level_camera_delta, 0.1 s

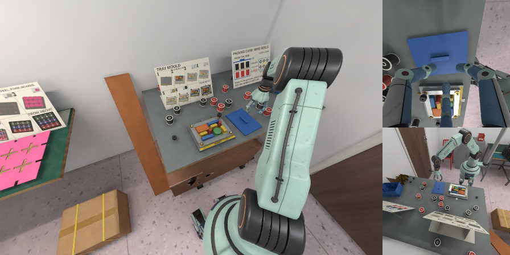R 391 563 585, 0 100 0, -14 0 -99, 45, tips 0 -30 146, 26 15 146, -26 16 146. Base. Head -25 52. Camera 1521, 0 79 62, 100 0 0

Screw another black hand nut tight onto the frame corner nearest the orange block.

R501500500500500500501t500500500i500501500m500500500 B500479500 E500499
